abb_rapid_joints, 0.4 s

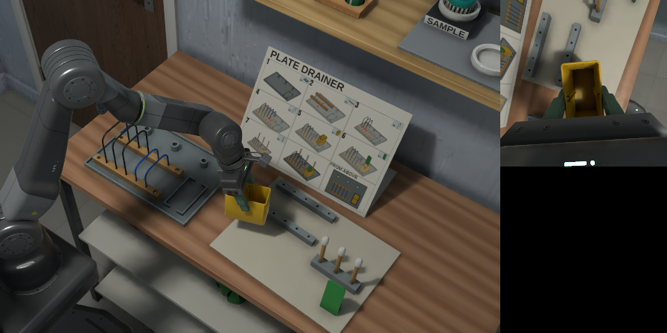R joints 30 36 89 -18 43 53, 478 -368 152, 10 -30 -95, -95 -32 0, 55. Torso joints 482. Base. Camera -339 -870 1429, 54 33 -77, 56 -83 4
MoveAbsJ [30.1,35.5,88.5,-17.8,43.1,52.8], vmax, fine, tool0;
g_MoveTo 55.1;
Set_torso [482.3];
Set_base [0.0,0.0,0.0];

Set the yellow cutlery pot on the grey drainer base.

MoveAbsJ [26.7,30.1,94.8,-13.1,38.9,36.5], vmax, fine, tool0;
g_MoveTo 52.1;
Set_base [-0.1,0.2,0.0];
